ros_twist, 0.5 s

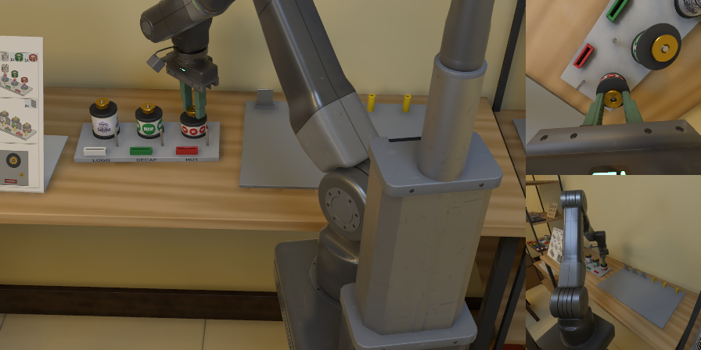R 559 241 70, 1 0 -100, 78 62 0, 29. Base. Camera -807 298 975, 77 -12 -62, -14 -99 1

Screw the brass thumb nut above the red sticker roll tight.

twist: {linear: {x: 0.001, y: 0.000, z: -0.001}, angular: {x: 0.02, y: 0.00, z: -1.95}}
gripper: {position: 0.000}
cmd_vel: {linear: {x: 0.000, y: 0.000}, angular: {z: 0.000}}
